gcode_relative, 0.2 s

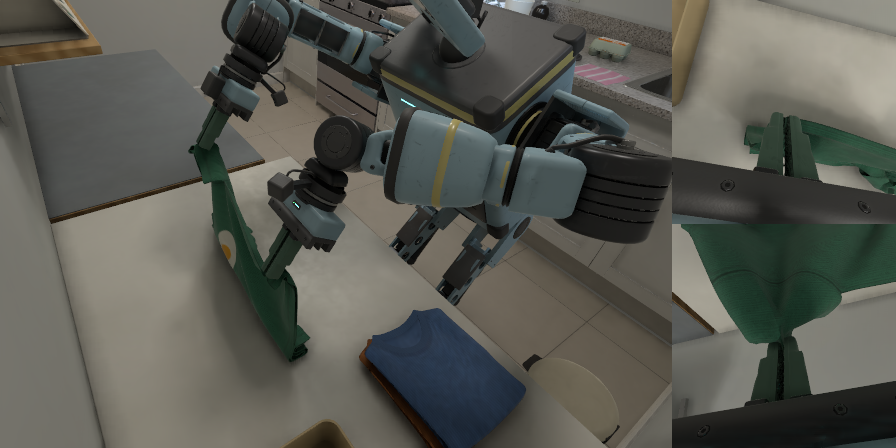R 611 -122 255, 58 0 -81, 1 100 1, 3. L 626 161 188, 56 -1 -83, -1 -100 0, 4. Base. Camera 806 536 626, -47 -61 -65, -82 57 6

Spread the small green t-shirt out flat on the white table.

T1 G91 G1 X6.4 Y-0.2 Z-0.4 A0.0 B0.0 C0.0 S3.7
T2 G91 G1 X5.8 Y0.2 Z0.2 A0.0 B0.0 C0.0 S4.4
M100 (base) -6.6 0.0 0.0
